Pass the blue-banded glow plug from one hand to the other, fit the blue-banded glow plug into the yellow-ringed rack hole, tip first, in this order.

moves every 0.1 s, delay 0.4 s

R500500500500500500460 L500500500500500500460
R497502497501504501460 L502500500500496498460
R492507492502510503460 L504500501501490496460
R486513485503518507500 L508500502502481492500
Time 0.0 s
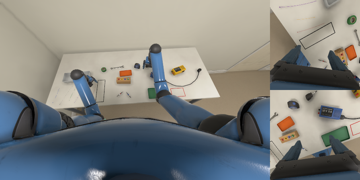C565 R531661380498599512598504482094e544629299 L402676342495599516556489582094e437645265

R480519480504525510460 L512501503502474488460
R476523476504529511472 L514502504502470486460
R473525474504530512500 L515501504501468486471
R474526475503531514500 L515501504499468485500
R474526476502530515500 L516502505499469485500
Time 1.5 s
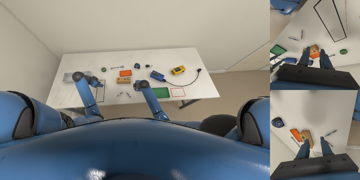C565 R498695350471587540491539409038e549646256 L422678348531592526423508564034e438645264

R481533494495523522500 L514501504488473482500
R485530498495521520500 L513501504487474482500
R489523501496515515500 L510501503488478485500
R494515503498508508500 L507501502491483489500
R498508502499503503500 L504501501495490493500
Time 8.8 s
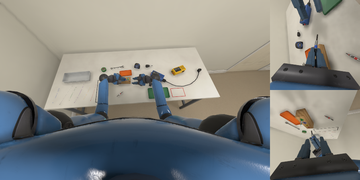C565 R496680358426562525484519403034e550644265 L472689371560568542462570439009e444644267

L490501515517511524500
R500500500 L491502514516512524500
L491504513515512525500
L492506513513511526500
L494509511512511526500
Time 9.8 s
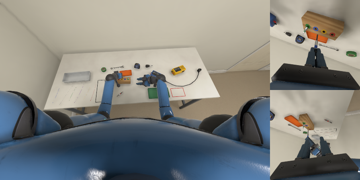C565 R504680357425562525484519403034e552645263 L461693387520570568402520508009e446644268

hold
hold
hold
L500503500
L500508500499500500500
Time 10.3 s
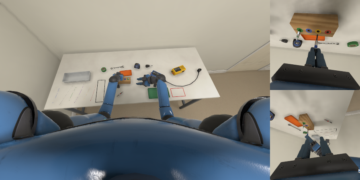C565 R504680357425562525484519403034e552645263 L461696388512569572401499516009e447644267

L500512500
L499515500
L499517499
L500517499
L500516499
L500515500
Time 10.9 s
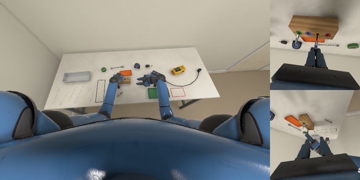C565 R504680357425562525484519403034e552645263 L461700388512569571401500516009e447644268

L500512500
L500508500
hold
hold
hold
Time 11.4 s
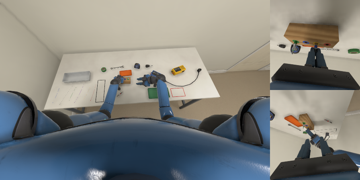C565 R504680357426562525484519403034e552645263 L461710388511569571401500516009e447644271

L500501499500500500517
hold
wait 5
L500500500
hold
hold
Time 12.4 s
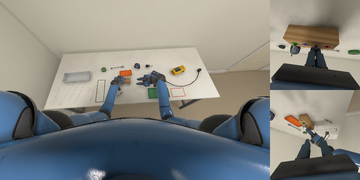C565 R504680357425562525484519403034e552645263 L461711388512569572401500516009e447643271

L500495498
L499488494
L498478489
L497467484
L497461480
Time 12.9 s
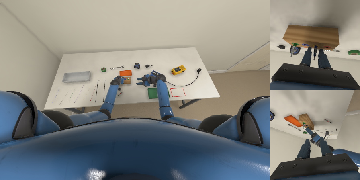C565 R504680357425562525484519403034e552645262 L461711388512569571401500516026e448643271

L497458479
L497463482
L497472487
L498483492
L499493497
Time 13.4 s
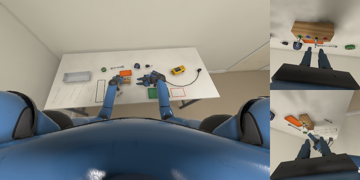C565 R504680357425562525484519403034e552645262 L460697381512569571401500516026e447646260

L500498500
hold
hold
hold
hold
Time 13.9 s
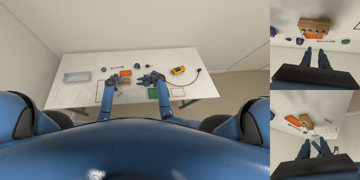C565 R504680357425562525484519403034e552645263 L459685375511569571401500516026e446646253

hold
hold
hold
hold
hold
